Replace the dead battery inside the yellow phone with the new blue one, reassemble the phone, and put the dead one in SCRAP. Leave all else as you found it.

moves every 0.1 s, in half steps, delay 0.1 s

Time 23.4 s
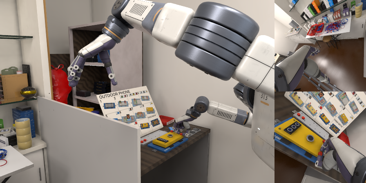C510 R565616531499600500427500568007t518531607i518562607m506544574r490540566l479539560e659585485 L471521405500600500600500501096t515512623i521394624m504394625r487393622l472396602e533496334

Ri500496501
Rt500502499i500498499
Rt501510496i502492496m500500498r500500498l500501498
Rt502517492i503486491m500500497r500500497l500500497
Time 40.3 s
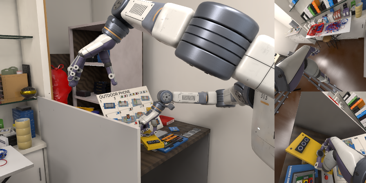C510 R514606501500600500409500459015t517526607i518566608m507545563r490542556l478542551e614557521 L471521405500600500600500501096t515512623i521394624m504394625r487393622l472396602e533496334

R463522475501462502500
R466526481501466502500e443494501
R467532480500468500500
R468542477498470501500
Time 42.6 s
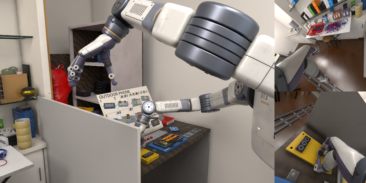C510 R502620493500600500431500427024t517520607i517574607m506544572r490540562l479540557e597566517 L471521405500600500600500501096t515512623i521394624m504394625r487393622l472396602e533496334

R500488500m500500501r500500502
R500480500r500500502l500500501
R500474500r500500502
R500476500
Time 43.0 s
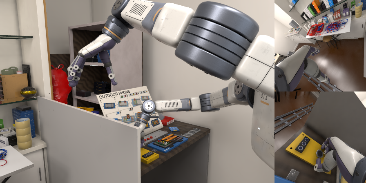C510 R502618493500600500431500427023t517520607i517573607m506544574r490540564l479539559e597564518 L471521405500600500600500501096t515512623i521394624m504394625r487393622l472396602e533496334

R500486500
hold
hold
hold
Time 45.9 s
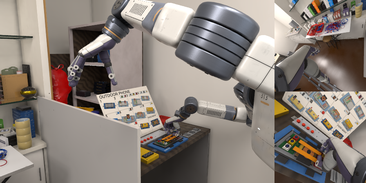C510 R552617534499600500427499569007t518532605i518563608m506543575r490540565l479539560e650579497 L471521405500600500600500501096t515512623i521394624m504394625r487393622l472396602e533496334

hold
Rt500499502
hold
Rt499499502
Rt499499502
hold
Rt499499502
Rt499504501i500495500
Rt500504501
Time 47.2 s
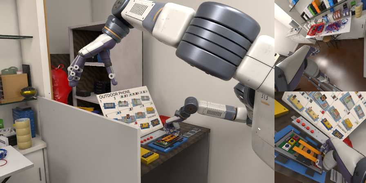C510 R552617534499600500427499569001t518534606i519557609m506543575r490540565l479539560e650579498 L471521405500600500600500501096t515512623i521394624m504394625r487393622l472396602e533496334

Rt500507496i501493495m500500498r500500499l500500498
Rt502515492i503487491m500500497r500500497
Rt502518490i503484489m500500497l501500497
Rm500500497r500500497
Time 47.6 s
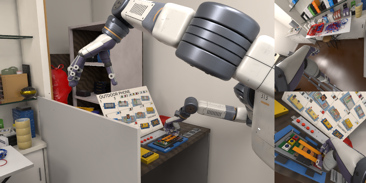C510 R552618534499600500427499569001t518534606i518557608m506543572r491540563l479539558e650579497 L471521405500600500600500501096t515512623i521394624m504394625r487393622l472396602e533496334

Rt502519489i504482488m500500497r500500497l501501497
R498502501m500500497
R498498501m500500497r500500497l500500498
R498494501m500500497r500500497l500500498
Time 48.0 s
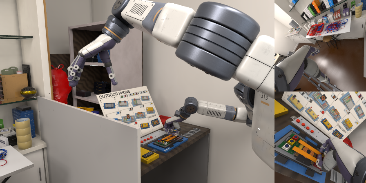C510 R552617534499600500427499569001t518534606i519557608m506543568r491540560l479540555e650579498 L471521405500600500600500501096t515512623i521394624m504394625r487393622l472396602e533496334

R500492500
R500488500i504482487m500500497r499501498l500501498
R500484500
R500484500
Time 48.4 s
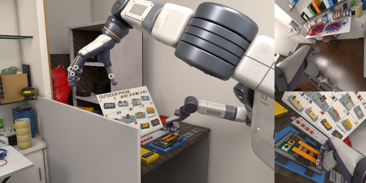C510 R552616534499600500427499569001t517534607i518557609m506543565r490541558l479541552e650579498 L471521405500600500600500501096t515512623i521394624m504394625r487393622l472396602e533496334

R500486500m500501498r500501499l500501499
R500482500
R500482500
Rm500501499r500501499
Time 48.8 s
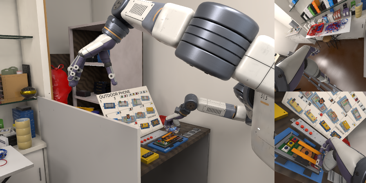C510 R552612534499600500427499569001t517534607i518557609m506544563r490541557l478542552e650578499 L471521405500600500600500501096t515512623i521394624m504394625r487393622l472396602e533496334

hold
R500500500
hold
Rr500501500l500500499
R491492496t502515491i503485489
R478484490498500501500t502512493i503487491
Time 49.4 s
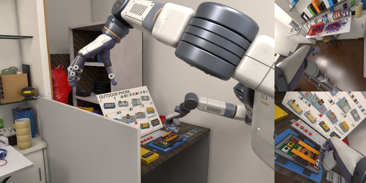C510 R552612534499600500427499569002t517534607i518557609m506545563r490542556l478542551e649578499 L471521405500600500600500501096t515512623i521394624m504394625r487393622l472396602e533496334

R452478477497500502500t501510495i502489493
R430482467495500503500t501509495i501491494
R411488459494500506500t501509496i502492495e430490543
R405494456492500507500t501508495
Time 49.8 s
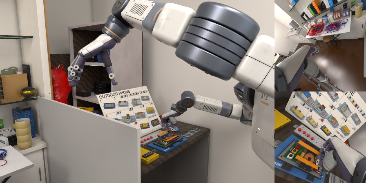C510 R542608529498600498427500569002t518534607i518556608m506545562r490543556l478542551e640577505 L471521405500600500600500501096t515512623i521394624m504394625r487393622l472396602e533496334

R403500457492500507500t501508496i502493496
R402506455492500507500t501507496i501493496
R405514456494502506500
R408520456495502507500i500494496
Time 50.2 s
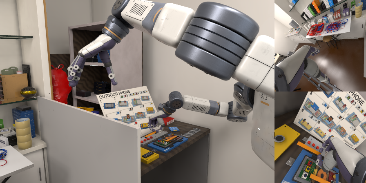C510 R523609521494600493427500569002t518534607i519556608m506545562r490543556l478542551e625575512 L471521405500600500600500501096t515512623i521394624m504394625r487393622l472396602e533496334

R417526460495500507500
R430534467494500506500e440500507
R452536477i501494497
R471536487
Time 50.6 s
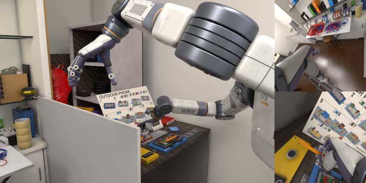C510 R508614514490599490428500569002t518534607i519556608m506545562r490543556l478542551e612575514 L471521405500600500600500501096t515512623i521394624m504394625r487393622l472396602e533496334

R487530494499500503500
R496526498
R500520500
R501516502
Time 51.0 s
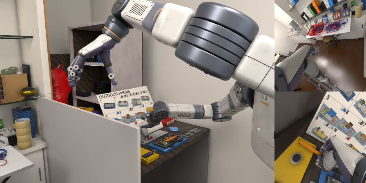C510 R506619512489599490428500569002t518534607i519556608m506545562r490543556l478542551e611577512 L471521405500600500600500501096t515512623i521394624m504394625r487393622l472396602e533496334

hold
hold
hold
Rt500504498i501496498
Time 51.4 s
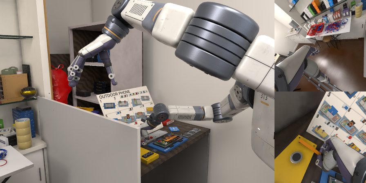C510 R506621513489599490428499569002t518534607i519556608m506545562r490543556l478542551e612578512 L471521405500600500600500501096t515512623i521394624m504394625r487393622l472396602e533496334

Rt500501500i500499500
Rt500498500i500502500
Rt500496500i499504500
Rt500495500i499505500
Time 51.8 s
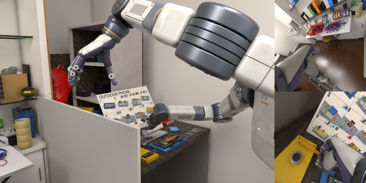C510 R506621513489599490428500569003t518533607i519557608m506545562r490543556l478542551e612578512 L471521405500600500600500501096t515512623i521394624m504394625r487393622l472396602e533496334

Rt500498500i500505500m500499505r500499502l500499503
Rt500501500i500503500m500498507r500498506
Rm500499508r500499505l501498506
Rt499501500m500500506r500499503l501499503
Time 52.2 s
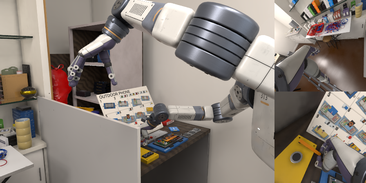C510 R506621513489599490428500569007t518531607i518562608m506544568r490541560l478541553e612578512 L471521405500600500600500501096t515512623i521394624m504394625r487393622l472396602e533496334

Rm500500505r500500502
Rr500500502l500500502
Rr500500502
R500498500r500500502
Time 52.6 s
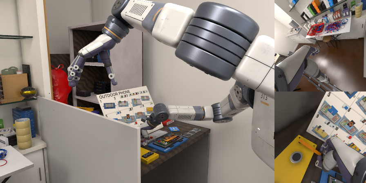C510 R506621513489599490428499569007t517531607i518563608m506543574r490541563l478540557e612578512 L471521405500600500600500501096t515512623i521394624m504394625r487393622l472396602e533496334

R500494500r500500502l500500502
R503486501
R514474504r500500502
R531464510501500497500r500499501
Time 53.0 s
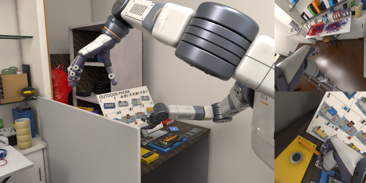C510 R506619513489599490428499569007t517531607i518563608m506543574r490541565l478539559e612577513 L471521405500600500600500501096t515512623i521394624m504394625r487393622l472396602e533496334

R559462519504500495500
R584466525506500494500
R603474530506500494500
R607484533506500494500
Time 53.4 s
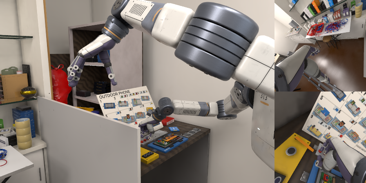C510 R518613516492599492428499569007t517531607i518563608m506543574r490540566l478540559e625574512 L471521405500600500600500501096t515512623i521394624m504394625r487393622l472396602e533496334

R608492535507498492500
R606500536507498492500e594504459
R608506535508500493500e593500453
R602514533506500494500
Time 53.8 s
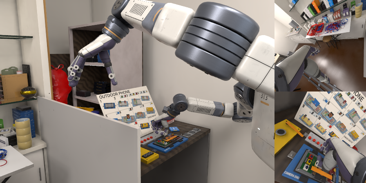C510 R538611523496600496427500569007t517531607i518563608m506543574r490540566l478540559e643576504 L471521405500600500600500501096t515512623i521394624m504394625r487393622l472396602e533496334

R591522530506500494500e572514444
R571526523504500495500e549528444
R546530515e529528455
R523526508e514516473
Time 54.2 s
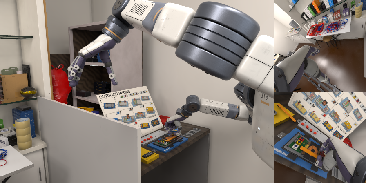C510 R555615528499600500427500569007t517531607i518563608m506543574r490540566l478540559e654580494 L471521405500600500600500501096t515512623i521394624m504394625r487393622l472396602e533496334

R508518502502500499500
R503508501
R500504500
hold
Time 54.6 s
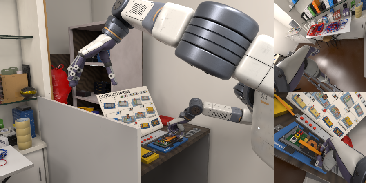C510 R557618529500600500427499569007t517531607i518563608m506543574r490540566l478540559e655580493 L471521405500600500600500501096t515512623i521394624m504394625r487393622l472396602e533496334

hold
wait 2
Rt500505500i500495500
hold
Ri500495500
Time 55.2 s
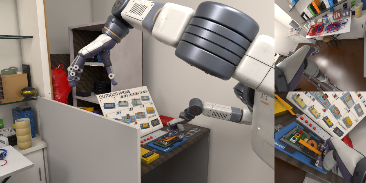C510 R557618529500600500427499569003t517534607i518560608m506543574r490540566l478540559e655580493 L471521405500600500600500501096t515512623i521394624m504394625r487393622l472396602e533496334

Rt501498500i501495500
Rt500499499i500498499
Rt501507495i502492495m500500498r500500498l501500499
Rt502515491i503487490m500500497r500500497l501500497
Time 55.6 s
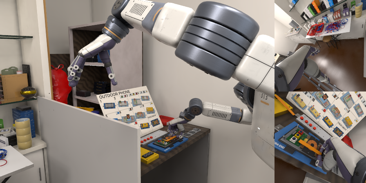C510 R557618529500600500427499569002t517533606i519557608m506543573r490540565l478539559e655580493 L471521405500600500600500501096t515512623i521394624m504394625r487393622l472396602e533496334

Rt502519489i503484489m500500497
Rt502518490i503484489m500500497r500500497
Rt503519490i504482489m500500497r500500497l500500498
Rt502519489m500500497l501501498
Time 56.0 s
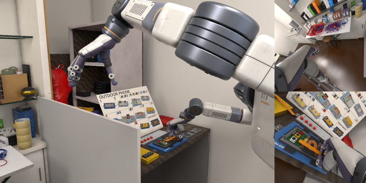C510 R557618529500600500427499569001t518534606i519557608m506543569r491540562l479540556e655580493 L471521405500600500600500501096t515512623i521394624m504394625r487393622l472396602e533496334

R500496500i503482488m500500497r500500497l501501498
R500492500m500500497r500500497l500501498
R500490500
R500486500m500500497r499501498l500500498
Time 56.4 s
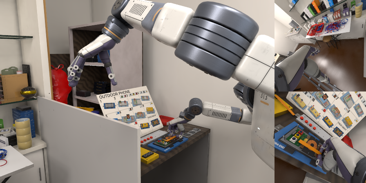C510 R557617529500600500427499569001t518535607i519557609m506543566r491540558l479541553e655580493 L471521405500600500600500501096t515512623i521394624m504394625r487393622l472396602e533496334

R500488500
R500488500
R500488500m500501499r500501499l500501499
R500486500
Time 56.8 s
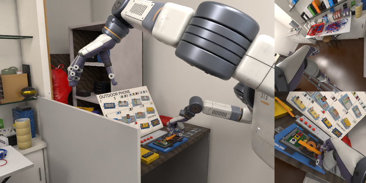C510 R557615529500600500427499569001t518535607i519557609m506544564r490541557l479541552e655579493 L471521405500600500600500501096t515512623i521394624m504394625r487393622l472396602e533496334

R500482500
R500482500m500501499r500501499
R500488500
hold
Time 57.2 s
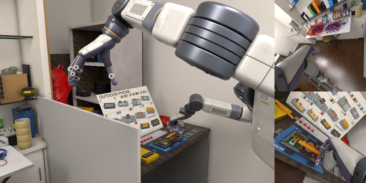C510 R557612529500600500427499569001t518535607i519557609m506545563r490542556l478542551e655579494 L471521405500600500600500501096t515512623i521394624m504394625r487393622l472396602e533496334

hold
R491490492
R477480481498500501500t502515491i503485489r500501499
R454476464495498503500t502512493i502487491
R437482451494498506500t501510494i502489492
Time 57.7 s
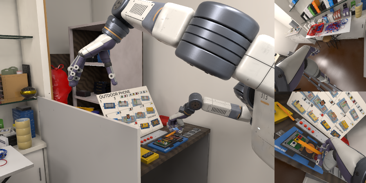C510 R554610527499600500427499569002t518534607i518557609m506545562r490543556l478542551e652579497 L471521405500600500600500501096t515512623i521394624m504394625r487393622l472396602e533496334

R424490440494498506500t501509495i502490494
R422498437494500506500t500508496i501491495e438504536
R420502438492500507500t500508496i501492495
R420508438492500507500t500507496
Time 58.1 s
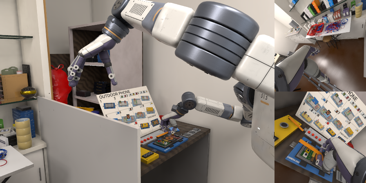C510 R540608516496600496427500568002t518534607i518557608m506545562r490543556l478542551e640580503 L471521405500600500600500501096t515512623i521394624m504394625r487393622l472396602e533496334

R421516439492498507500t501507497i502493496
R426524441494498506500t501506497
R436532449494498506500i501493496
R449534460496500505500
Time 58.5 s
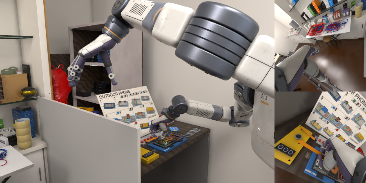C510 R525611504492599491426500568002t518534606i520556608m506545562r490543556l478542551e627582507 L471521405500600500600500501096t515512623i521394624m504394625r487393622l472396602e533496334

R466536473
R482532485498500504500i501494496e491510496
R494528494
R500522500
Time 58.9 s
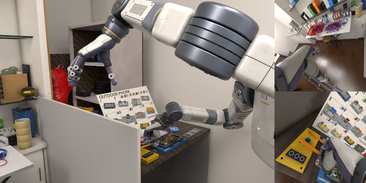C510 R519618499490599490426499568002t518534607i518557608m506545562r490543556l478542551e623584506 L471521405500600500600500501096t515512623i521394624m504394625r487393622l472396602e533496334

R502518499500500500500t500506497
R502514499
R500508500
hold
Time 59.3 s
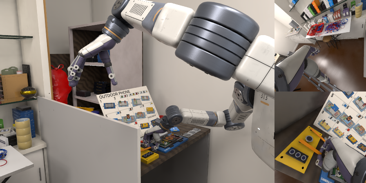C510 R519621499489599489426499568002t518534606i518557608m506545562r490543555l478542551e624585505 L471521405500600500600500501096t515512623i521394624m504394625r487393622l472396602e533496334

hold
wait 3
Rt500504499i501496498
Rt500501500i500499500
Rt500498500i500502500
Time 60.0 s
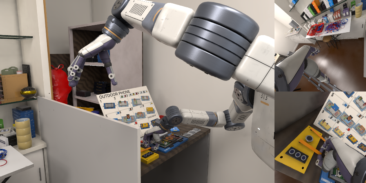C510 R519621499489599489426499568002t518534607i518557608m506545562r490543555l478542551e624585505 L471521405500600500600500501096t515512623i521394624m504394625r487393622l472396602e533496334

Rt500496500i499504500
Rt500492499i499510499m500499502r500499501l500499501
Rt498483502i497521499m500499506r500499502l500499504
Ri498519501r500499505l500499503
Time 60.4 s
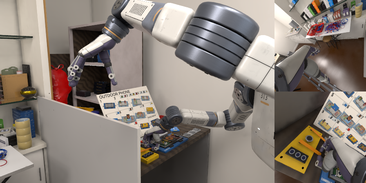C510 R519621499489599489426499568011t518528606i518563608m506545563r490542556l478541552e624585505 L471521405500600500600500501096t515512623i521394624m504394625r487393622l472396602e533496334

Rt498489501i498512501m500500506r500499504l501498506
Rt499496500m500500506r500499506l500500503
Rr500499505l500500503
Rm500500504r500499505l500500502
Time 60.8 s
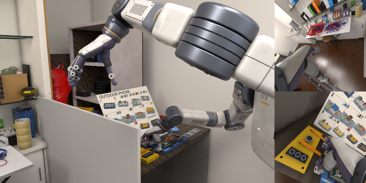C510 R519621499489599489426499568032t516515608i516579609m506544571r490541562l478540557e624585505 L471521405500600500600500501096t515512623i521394624m504394625r487393622l472396602e533496334

Rr500500502l501499502
Rr500500502
R500498500
R500496500
R500494500
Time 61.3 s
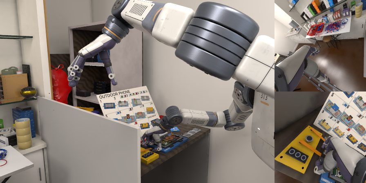C510 R519621499489599489426499568032t516514608i516579609m506544574r491540566l479539559e624585505 L471521405500600500600500501096t515512623i521394624m504394625r487393622l472396602e533496334

R501486502500496500500
R507474508502488499500
R514464513502476499500
R524464521502462496500
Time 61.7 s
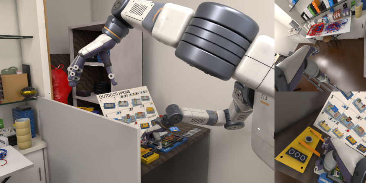C510 R520618500490599490423499564032t516514608i516579609m506544574r490540566l479539559e626582507 L471521405500600500600500501096t515512623i521394624m504394625r487393622l472396602e533496334

R528470525502450496500
R530480529505446497500
R530486529504446500500
R530488529504446500500
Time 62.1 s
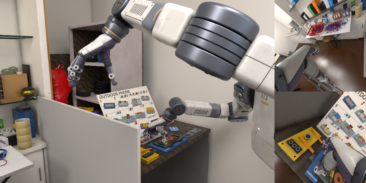C510 R526612505496599490407500537032t516514608i516579609m506544574r490540566l479539559e634573510 L471521405500600500600500501096t515512623i521394624m504394625r487393622l472396602e533496334

R531490530504446500500
R530494529506446499500
R532498528506446499500
R532500528506444499500
